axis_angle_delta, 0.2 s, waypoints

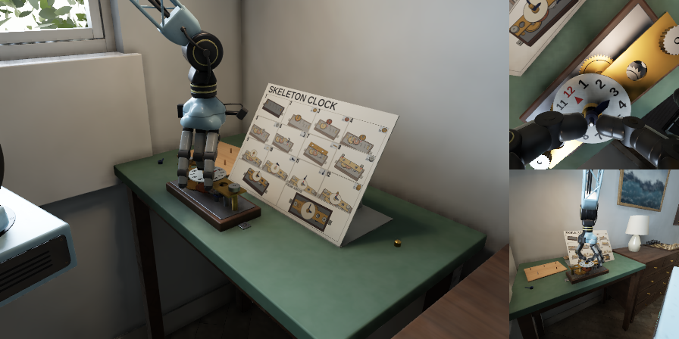R 584 -20 104, 0 1 -100, -89 -45 0, 7, tips 0 -19 159, 30 95 176, 0 12 162, -30 95 176. Base. Camera -81 -659 494, 74 54 -40, 59 -80 0

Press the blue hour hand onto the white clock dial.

position: 0.0 0.0 -0.1; gripper: 1.5; thumb: 0.0 -0.4 0.0; index: 0.0 1.2 -0.6; middle: 0.0 0.6 -0.1; ring: 0.0 1.2 -0.6
base: 0.0 0.0 0.0
